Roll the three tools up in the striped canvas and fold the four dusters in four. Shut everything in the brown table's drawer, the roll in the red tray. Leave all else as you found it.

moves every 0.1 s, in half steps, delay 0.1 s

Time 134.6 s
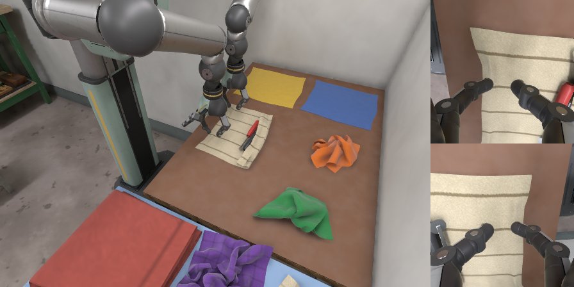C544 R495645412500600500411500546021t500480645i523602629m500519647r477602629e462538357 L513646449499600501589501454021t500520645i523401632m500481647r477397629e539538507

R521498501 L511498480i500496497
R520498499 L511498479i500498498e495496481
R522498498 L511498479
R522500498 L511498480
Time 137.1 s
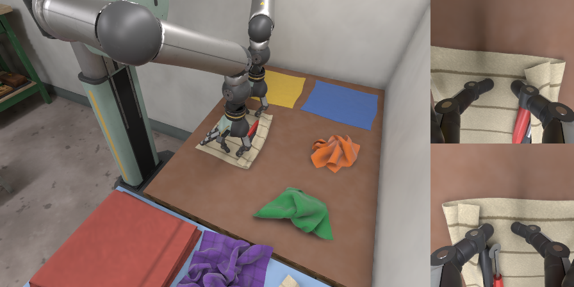C544 R510651394500600500411500546021t500480645i523602629m500519647r477603629e461541355 L530652446499600501589501454020t500520645i523399631m500482647r477397629e540541508

hold
R502500499 L501498498
R505500497 L507498496
R509498496 L511498495
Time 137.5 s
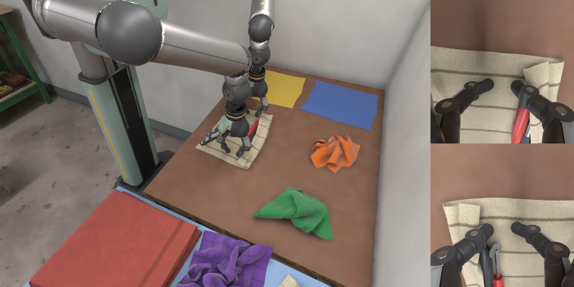C544 R511651394500600500411500546021t500480645i523602629m500519647r477603629e461541355 L531652446500600500589501454020t500520645i523399631m500482647r477397629e540541508

R514498492 L514498492
R516498492 L516498492
R514498492 L516498492
R514498492 L516500492
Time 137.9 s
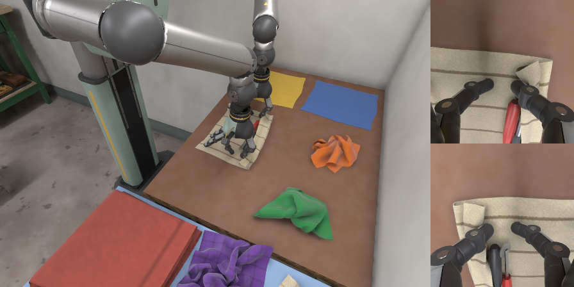C544 R514651393500600500411500546021t500480645i523602629m500519647r477603629e462541356 L535652444499600501589501454020t500520645i523399631m500482647r477397629e539541507

R514498492 L516498492
R516498492 L516498492
R516498492 L516498490
R514498492 L516498492
